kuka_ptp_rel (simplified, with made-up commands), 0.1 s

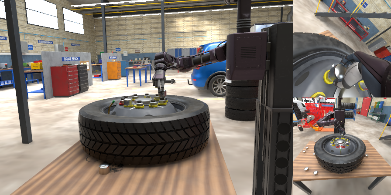R joints 71 31 -70 103 88 -68 -20, 455 26 278, 0 0 -100, 6 100 0, 37, tips 12 13 105, 20 64 106, 5 63 105, -9 36 47, -18 35 42. Torso joints 697. Base. Camera 328 1260 463, 17 -97 -17, -99 -16 -3

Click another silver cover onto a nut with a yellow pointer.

PTP_REL {A1 -0.44, A2 -0.21, A3 -0.22, A4 -0.38, A5 -0.39, A6 0.35, A7 -0.33}
GRIP(22.5)
SET_thumb({thumb_x -0.1, thumb_y 8.8, thumb_z -3.1})
SET_index({index_x -0.6, index_y -4.1, index_z -1.1})
SET_middle({middle_x 0.2, middle_y -3.1, middle_z -1.8})
SET_ring({ring_x 0.2, ring_y -0.2, ring_z 1.3})
SET_little({little_x -0.3, little_y 0.0, little_z 1.0})
